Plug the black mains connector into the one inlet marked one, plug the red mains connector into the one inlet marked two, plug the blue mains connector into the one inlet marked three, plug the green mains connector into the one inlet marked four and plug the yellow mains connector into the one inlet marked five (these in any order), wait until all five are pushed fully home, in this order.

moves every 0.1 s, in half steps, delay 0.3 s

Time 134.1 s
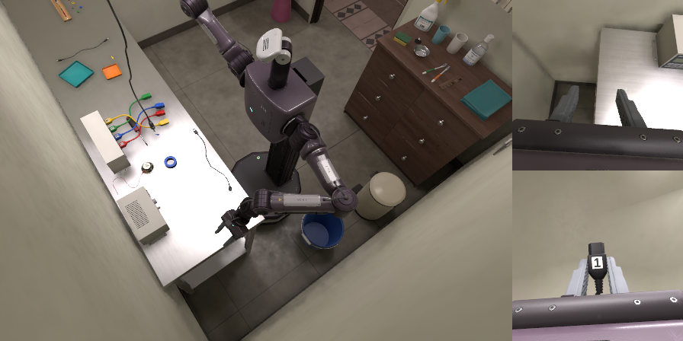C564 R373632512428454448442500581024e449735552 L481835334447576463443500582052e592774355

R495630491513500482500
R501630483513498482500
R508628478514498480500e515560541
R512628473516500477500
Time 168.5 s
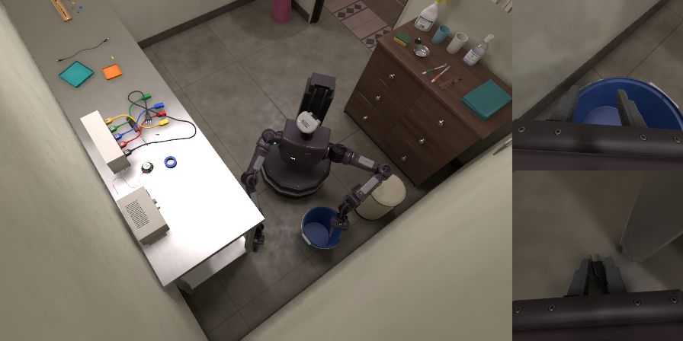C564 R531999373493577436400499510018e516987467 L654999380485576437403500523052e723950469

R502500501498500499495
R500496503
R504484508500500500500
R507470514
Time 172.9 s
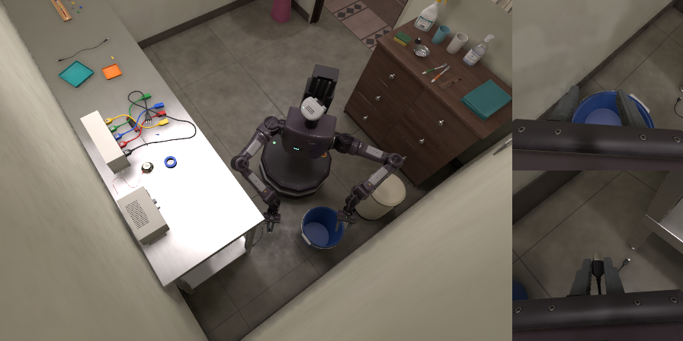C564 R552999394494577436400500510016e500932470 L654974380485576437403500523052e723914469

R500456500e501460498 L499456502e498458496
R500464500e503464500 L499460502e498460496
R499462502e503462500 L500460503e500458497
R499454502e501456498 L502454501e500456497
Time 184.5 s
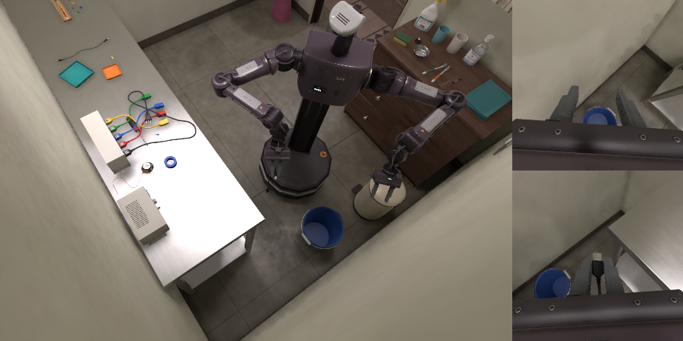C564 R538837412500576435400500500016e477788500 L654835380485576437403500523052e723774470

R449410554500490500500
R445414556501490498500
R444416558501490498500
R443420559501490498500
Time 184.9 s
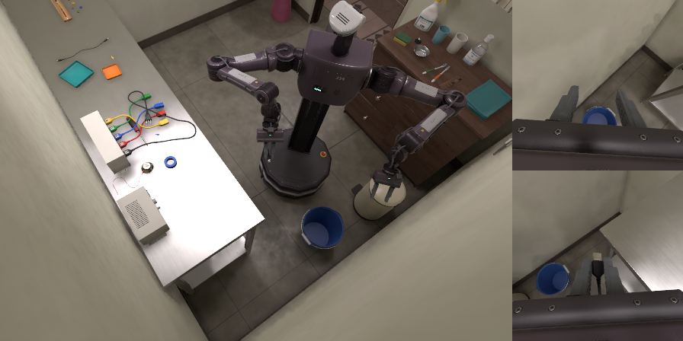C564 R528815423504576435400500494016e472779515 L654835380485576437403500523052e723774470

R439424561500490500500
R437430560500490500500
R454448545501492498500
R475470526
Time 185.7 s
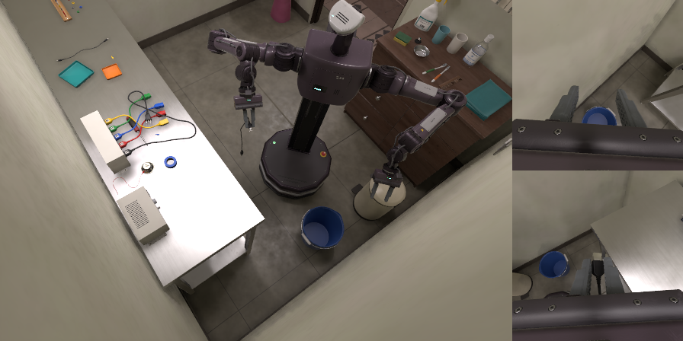C564 R508790443512576437402501483016e473774543 L654835380485576437403500523052e723774469

R485482518500496500500e504494514
R483482520
R466468531502496501500e513478534
R440450547502492501500e532444574
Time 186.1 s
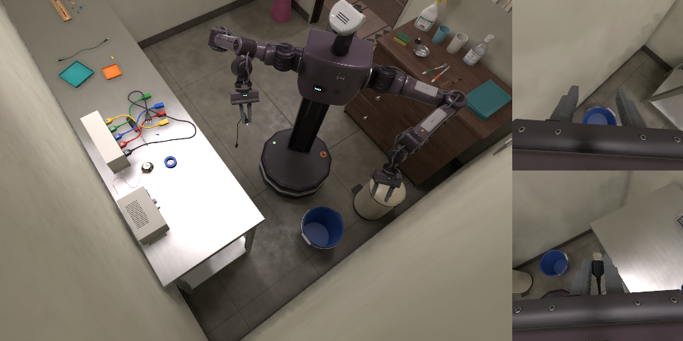C564 R504786446513576437402500481016e473774547 L654835380485576437403500523052e723774469

R424442557500488500500e549426588
R423448555497488500500e555426575
R423464545500490500500e550432552
R428476533500492500500e547432531
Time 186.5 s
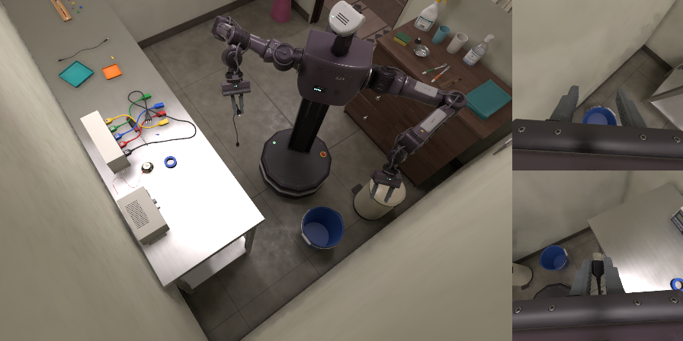C564 R492777454516577438403501475016e480763561 L654835380485576437403500523052e723774469

R431484526500494500500e543436520
R431490526500494500500e535442505
R430494525499492502500
R428498523499492502500
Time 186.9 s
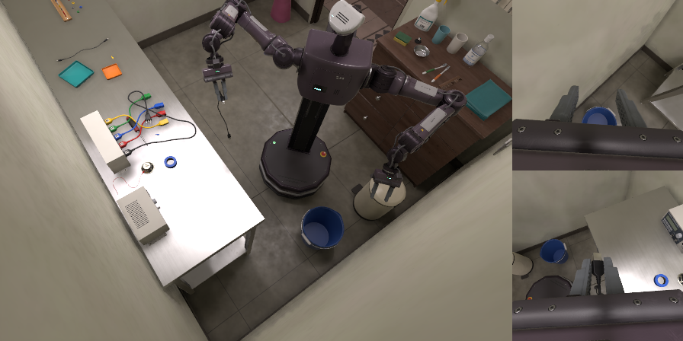C564 R476771462521577439405501468016e491748570 L654835380485576437403500523052e723774469

R428504521500494500500
R428508518500494500500
R426506517500494500500
R428506518502494501500
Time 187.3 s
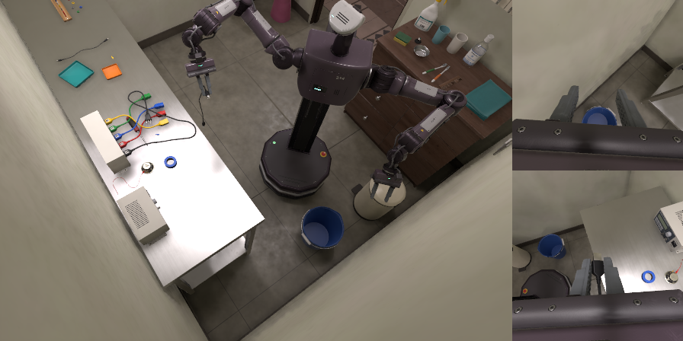C564 R460771467524576440407500463016e494739566 L654835380485576437403500523052e723774469

R433506517500494503500
R438504516499494502500
R453502513500496500500
R474502509500498500500
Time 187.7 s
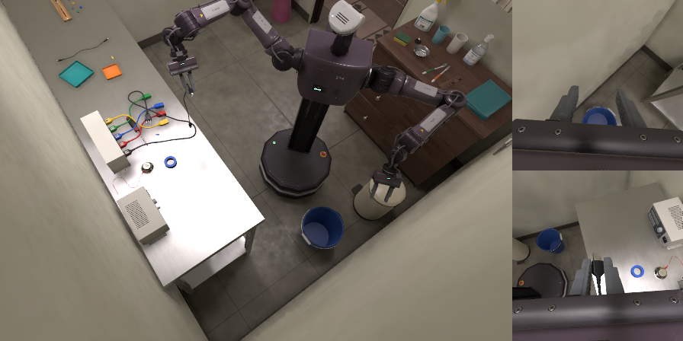C564 R444773470527577442409500458016e493732555 L654835380485576437403500523052e723774469

R491500505
hold
hold
hold
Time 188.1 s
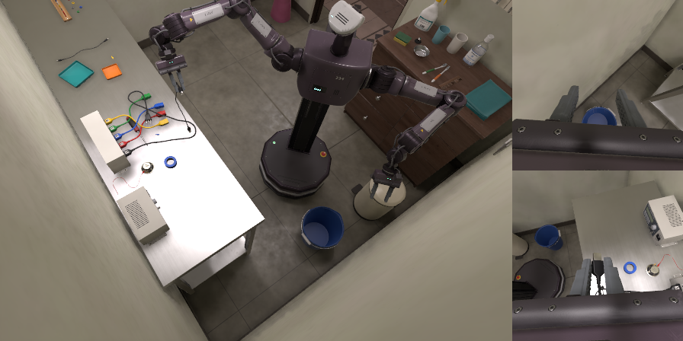C564 R436774472529577442410500456016e492730548 L653835380485576437403500523052e723774469

hold
hold
R503498503
R505498504
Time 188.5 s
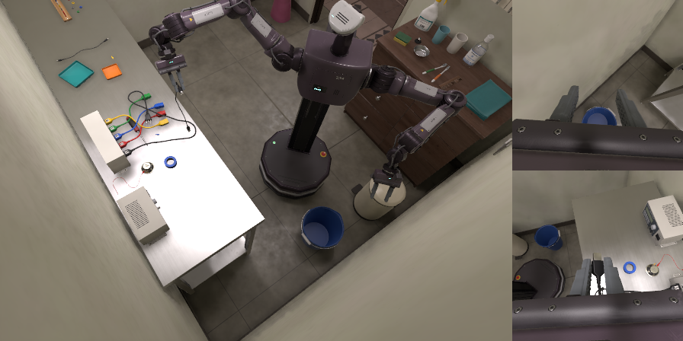C564 R437774472528577442410500456016e492730548 L654835380485576437403500523052e723774469

hold
hold
hold
hold
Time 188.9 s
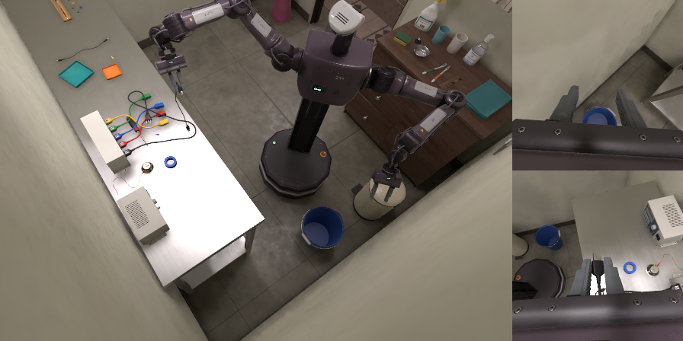C564 R437774472528576442410500456016e492730549 L654835380485576437403500523052e723774469

hold
hold
hold
hold
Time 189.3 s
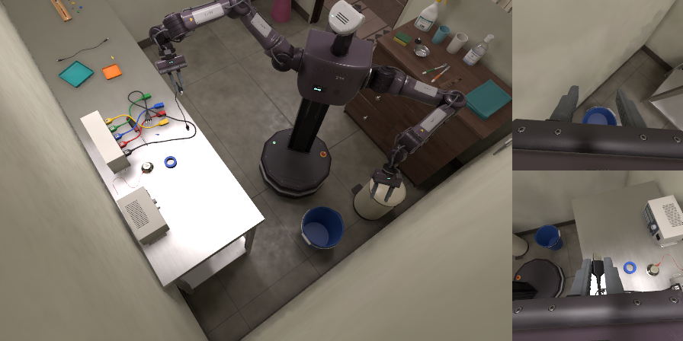C564 R437774472528577442410500456016e492730549 L654835380485576437403500523052e723774469

hold
hold
hold
hold
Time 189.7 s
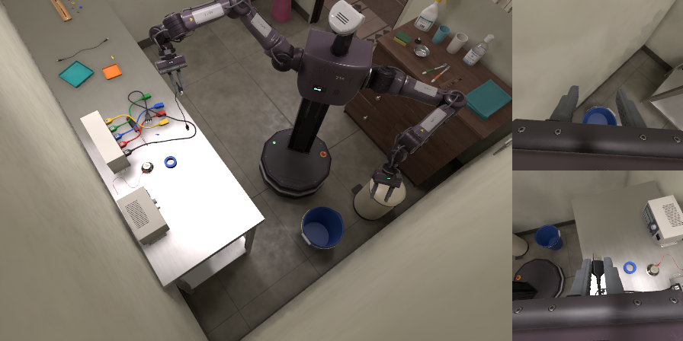C564 R437774472528577442410500456016e492730549 L654835380485576437403500523052e723774469

hold
R501512508
R497526516
R496534520
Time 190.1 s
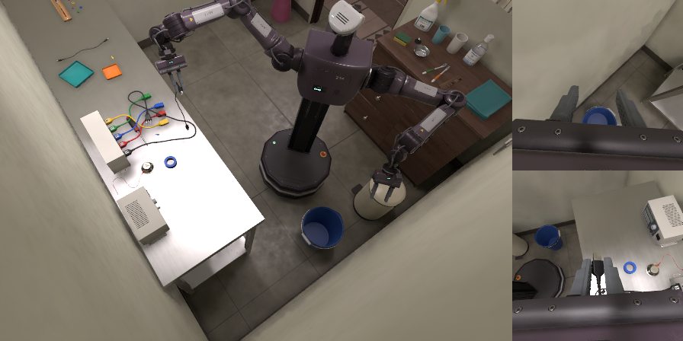C564 R437774472528577442410500456016e492730549 L654835380485576437403500523052e723774469

R496536520
R495538522
R495538522
R496536520
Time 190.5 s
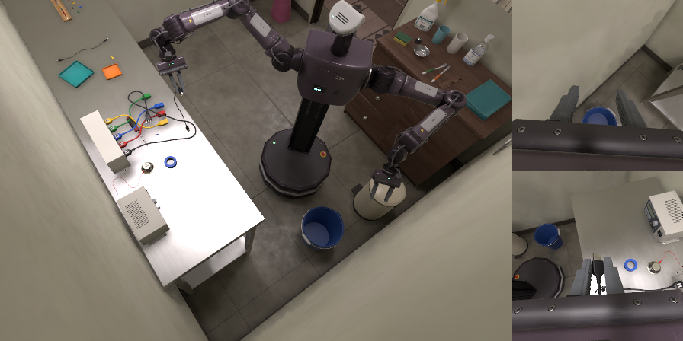C564 R436781475528576442410500456016e491733552 L654835380485576437403500523052e723774469

R497536519
R500538513
R506540505
R520540483e484534513
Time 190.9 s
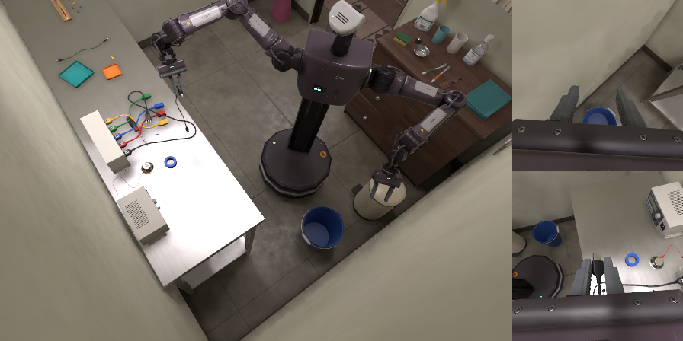C564 R434789479529576442410500456016e490736555 L654835380485576437403500523052e723774469

R535538461e481540513
R545536446e481540510
R547536440e481540505
R548536439
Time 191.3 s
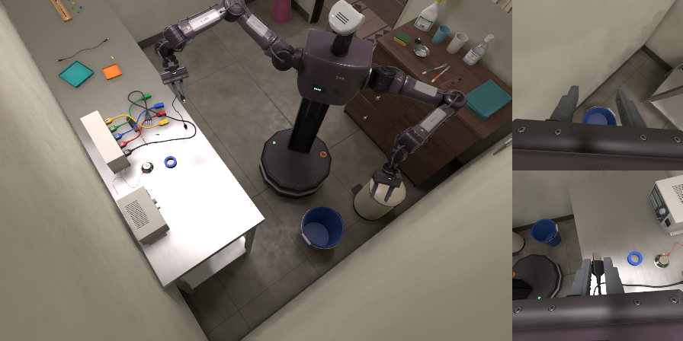C564 R438799476529576442410500456016e487743558 L653835380485576437403500523052e723774469

R547538440
R544540441
R543544442
R543546442
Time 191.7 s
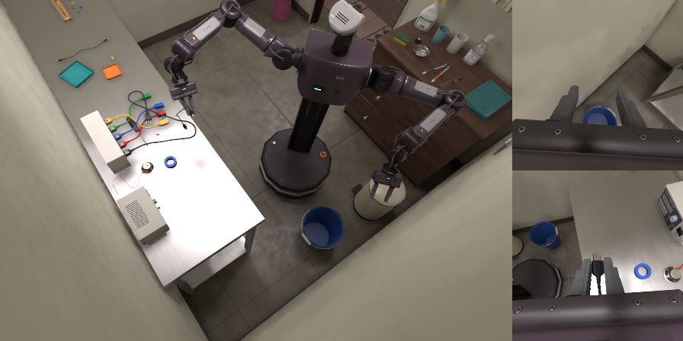C564 R447807462528577442410500456016e483752559 L654835380485576437403500523052e723774469

R543548445500502500500
R542550447500504500500
R539552447499504502500
R538552448499504502500
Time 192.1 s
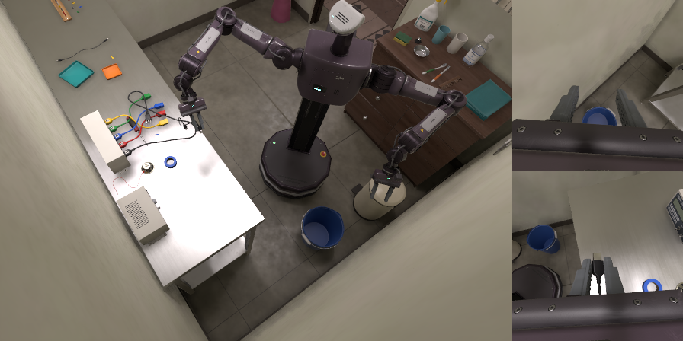C564 R457818449528577442410501456016e478759555 L654835380485576437403500523052e723774469

R538554448500504500500
R538556448500504500500
R535558451500504500500
R533558452499504502500
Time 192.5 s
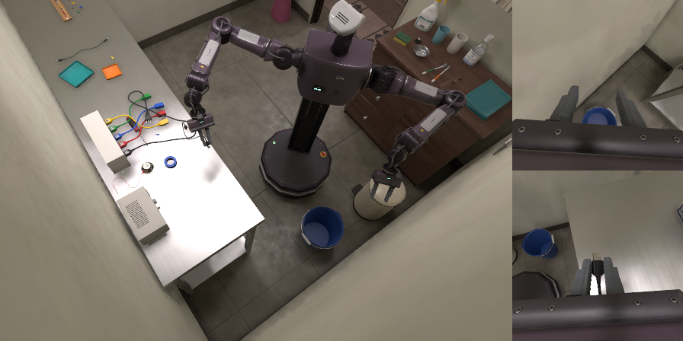C564 R465830436527577442409500459016e474767548 L654835380485576437403500523052e723774469

R532560456499506502500
R529562459500508500500
R526562462500508500500
R523564467499508502500
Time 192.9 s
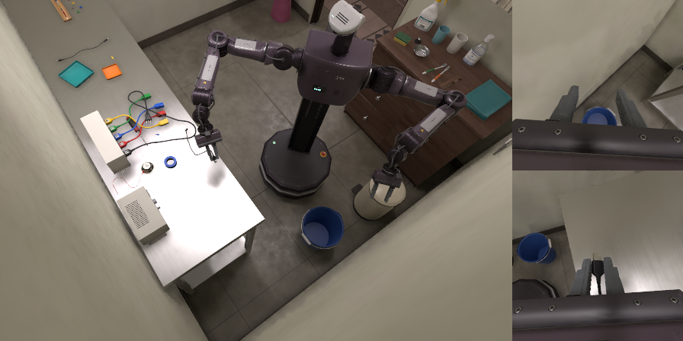C564 R472844425524577441407500462016e472779540 L654835380485576437403500523052e723774470

R520564470499508502500
R519566471500510500500
R519566471500510500500
R516562474499508502500
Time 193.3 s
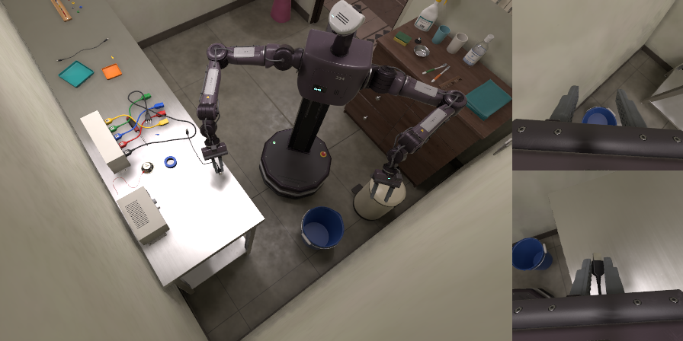C564 R477858417521577439405500468016e472790533 L654835380485576437403500523052e723774470

R515556479499508502500
R513542485
R509530489500502500500
R506522492
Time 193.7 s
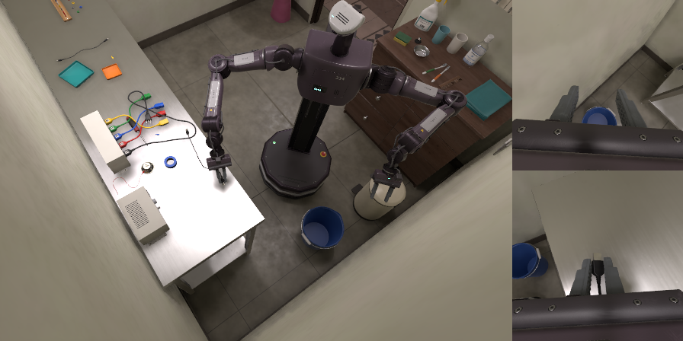C564 R480872411517577438403500474016e474799527 L654835380485576437403500523052e723774470

R504520493
R505520494
R504518495
R504510498
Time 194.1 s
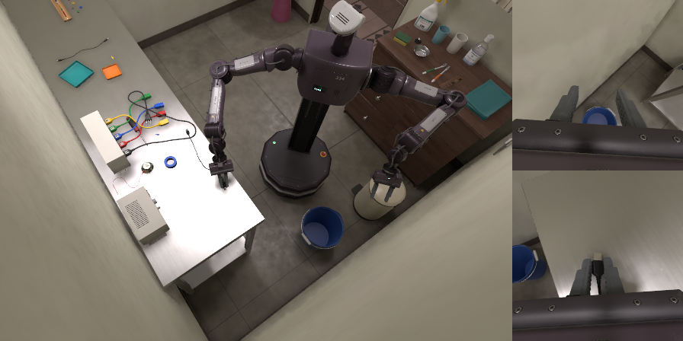C564 R481879408516577438403500475016e476804524 L654835380485576437403500523052e723774470

hold
hold
R500498503
hold
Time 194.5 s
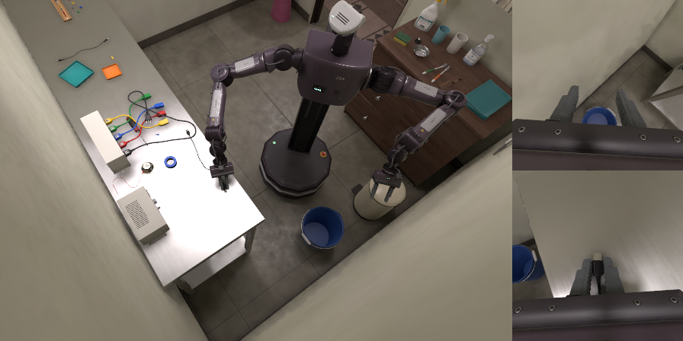C564 R482881407516577438403500475016e476805523 L654835380485576437403500523052e723774470

hold
R499498502
hold
R500498503
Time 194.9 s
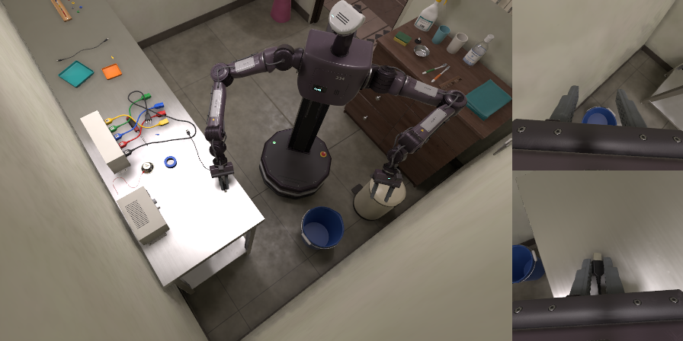C564 R482881407516577438403500475016e476805523 L654835380485576437403500523052e723774470

hold
hold
hold
hold
